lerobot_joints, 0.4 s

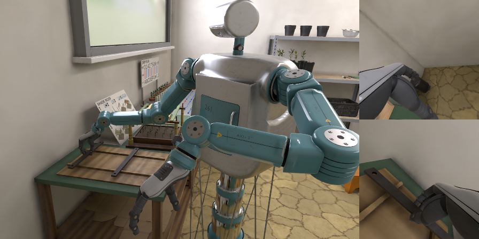R joints 14 33 20 65 13 -53 22, 430 -630 851, 0 -1 -100, 67 -74 1, 19, tips 15 30 126, 23 64 126, 4 64 126. L joints 70 49 -74 111 43 -75 63, 515 211 1052, 0 0 -100, -100 0 0, 96, tips 15 12 123, 21 -106 124, 4 -106 125. Torso joints 416. Base. Camera 770 628 1456, -57 -76 -32, -80 60 3
{"right_j1.pos": 13.9, "right_j2.pos": 33.1, "right_j3.pos": 20.4, "right_j4.pos": 64.8, "right_j5.pos": 12.6, "right_j6.pos": -53.5, "right_j7.pos": 22.4, "right_grip.pos": 20, "right_thumb_x.pos": 15.3, "right_thumb_y.pos": 29.8, "right_thumb_z.pos": 126.0, "right_index_x.pos": 23.3, "right_index_y.pos": 63.8, "right_index_z.pos": 126.5, "right_middle_x.pos": 3.8, "right_middle_y.pos": 63.8, "right_middle_z.pos": 126.0, "left_j1.pos": 70.1, "left_j2.pos": 49.2, "left_j3.pos": -74.2, "left_j4.pos": 110.9, "left_j5.pos": 43.0, "left_j6.pos": -74.9, "left_j7.pos": 62.6, "left_grip.pos": 100, "left_thumb_x.pos": 15.2, "left_thumb_y.pos": 12.0, "left_thumb_z.pos": 123.1, "left_index_x.pos": 21.2, "left_index_y.pos": -105.7, "left_index_z.pos": 124.2, "left_middle_x.pos": 4.1, "left_middle_y.pos": -106.2, "left_middle_z.pos": 125.3, "t1.pos": 416.0, "forward.pos": 0.0, "left.pos": 0.0, "turn_left.pos": 0.0}

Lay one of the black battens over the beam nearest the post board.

{"right_j1.pos": -0.8, "right_j2.pos": 35.5, "right_j3.pos": 31.9, "right_j4.pos": 94.4, "right_j5.pos": 17.1, "right_j6.pos": -74.2, "right_j7.pos": 26.1, "right_grip.pos": 4, "right_thumb_x.pos": 16.0, "right_thumb_y.pos": 45.2, "right_thumb_z.pos": 121.8, "right_index_x.pos": 22.6, "right_index_y.pos": 56.6, "right_index_z.pos": 124.5, "right_middle_x.pos": 4.4, "right_middle_y.pos": 55.5, "right_middle_z.pos": 122.4, "left_j1.pos": 70.1, "left_j2.pos": 49.2, "left_j3.pos": -74.2, "left_j4.pos": 110.9, "left_j5.pos": 43.1, "left_j6.pos": -74.8, "left_j7.pos": 62.6, "left_grip.pos": 100, "left_thumb_x.pos": 15.2, "left_thumb_y.pos": 12.0, "left_thumb_z.pos": 123.1, "left_index_x.pos": 21.2, "left_index_y.pos": -105.7, "left_index_z.pos": 124.2, "left_middle_x.pos": 4.1, "left_middle_y.pos": -106.2, "left_middle_z.pos": 125.3, "t1.pos": 416.0, "forward.pos": 0.0, "left.pos": 0.0, "turn_left.pos": 0.0}
